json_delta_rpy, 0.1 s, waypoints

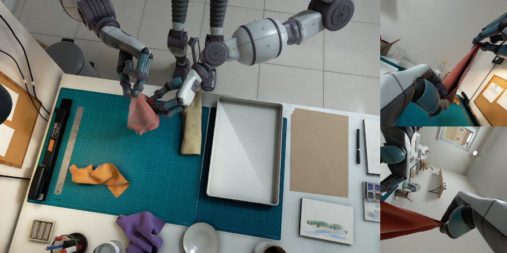R 647 -108 370, 98 9 -16, -3 94 34, 0, tips 19 50 153, 25 68 155, 9 56 78. L 592 -79 160, 32 -88 -36, -95 -27 -19, 8, tips 22 -44 153, 30 -72 155, 6 -74 154. Base. Camera 924 78 1038, -29 -3 -96, -14 99 1

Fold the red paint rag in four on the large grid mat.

{"right": {"position": {"x": -0.2, "y": 0.2, "z": -0.5}, "rotation": {"roll": -0.6, "pitch": 0.6, "yaw": -0.1}, "thumb": {"thumb_x": 3.7, "thumb_y": 12.1, "thumb_z": -3.3}, "index": {"index_x": 2.0, "index_y": -12.9, "index_z": -4.5}, "middle": {"middle_x": 0.0, "middle_y": -0.9, "middle_z": 1.0}}, "left": {"rotation": {"roll": 0.1, "pitch": 0.0, "yaw": -0.5}, "grip": 0.04, "thumb": {"thumb_x": 0.1, "thumb_y": -2.4, "thumb_z": -0.6}, "index": {"index_x": 0.0, "index_y": 3.9, "index_z": -0.8}, "middle": {"middle_x": 0.0, "middle_y": 2.3, "middle_z": -0.1}}, "base": {"forward": 0.0, "left": 0.1, "turn_left": 0.0}}
